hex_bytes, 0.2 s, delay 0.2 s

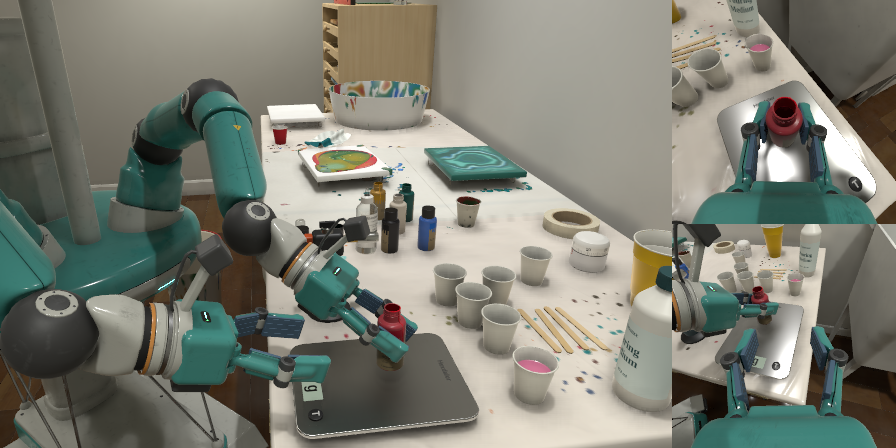R -35 335 441, 86 34 37, 39 0 -92, 64. L 76 393 535, 80 50 -32, -37 0 -93, 33. Camera 473, 0 41 91, 100 1 0

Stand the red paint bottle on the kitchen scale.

8008008008008008005557A680383B800800800AAB
